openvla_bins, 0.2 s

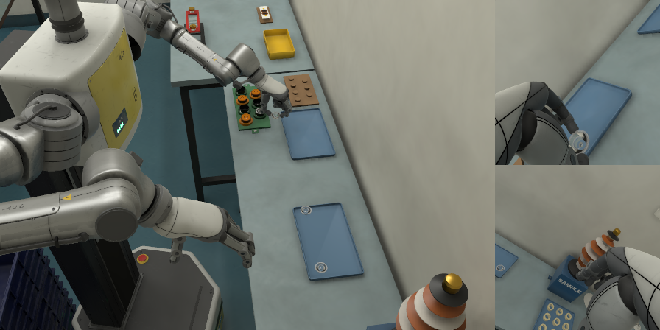R -64 147 812, 8 70 71, 100 -7 -4, 104, tips 9 -10 133, 25 112 135, 7 113 135, -11 113 131. L 97 -168 1622, 8 72 69, -96 -14 25, 16, tips 16 -28 122, 18 -73 123, 7 -47 72, -11 -45 64. Base. Camera 1920, -3 -70 -71

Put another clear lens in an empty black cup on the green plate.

128 128 128 128 128 128 255 128 128 128 128 128 128 128 128 128 128 128 128 114 104 155 127 121 118 2 128 128 128 128 128 128 128 128 128 128 128 128 128 128 128
